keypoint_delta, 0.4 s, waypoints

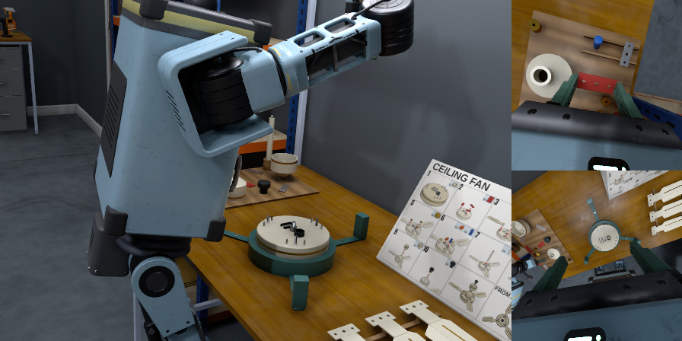R 262 137 1295, 0 100 0, 34 0 -94, 110. L -86 554 1676, -39 90 -21, -50 -1 87, 63. Base. Camera 668, 2 34 94, 100 -6 0

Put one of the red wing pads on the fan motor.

R500500500 L557462373553520512540518535 B500500500
